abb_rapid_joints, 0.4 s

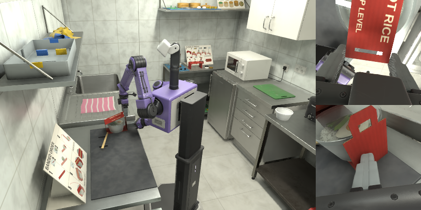R joints 80 1 57 117 -37 111 81, 385 109 46, 86 36 -37, 39 -92 0, 0. L joints 161 -8 19 119 15 -47 88, 417 117 154, 0 0 -100, 84 -54 0, 79. Torso joints 781. Base. Camera -748 1169 986, 56 -70 -44, -78 -63 1
T_ROB_R: MoveAbsJ [80.3,1.5,56.8,117.0,-37.3,110.7,80.5], vmax, fine, tool0;
T_ROB_R: g_MoveTo 0.0;
T_ROB_L: MoveAbsJ [161.2,-8.5,18.6,119.0,14.9,-47.0,87.6], vmax, fine, tool0;
T_ROB_L: g_MoveTo 79.2;
Set_torso [781.4];
Set_base [0.0,0.0,0.0];

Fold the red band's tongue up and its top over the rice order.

T_ROB_R: MoveAbsJ [80.4,1.8,56.6,117.4,-37.5,110.7,80.6], vmax, fine, tool0;
T_ROB_L: MoveAbsJ [160.6,-8.9,19.1,119.3,14.9,-45.7,87.6], vmax, fine, tool0;
T_ROB_L: g_MoveTo 76.3;
